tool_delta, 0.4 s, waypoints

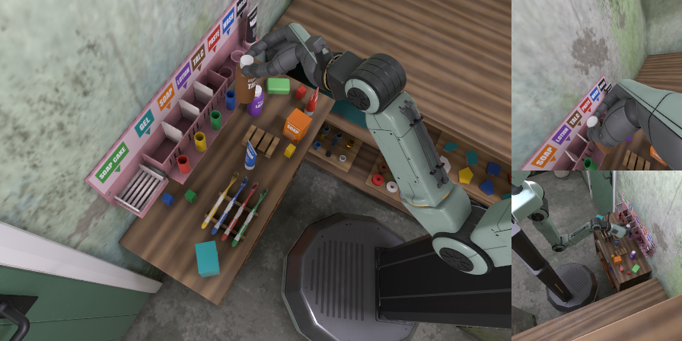R 32 562 451, -81 58 6, 15 12 98, 10, tips 19 35 148, 21 74 150, 8 54 76, -13 51 68. Camera 1654, 7 93 37, 100 -7 0

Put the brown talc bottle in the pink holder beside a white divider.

R556520547510500478490t503523493i504476491m500499501r500500500
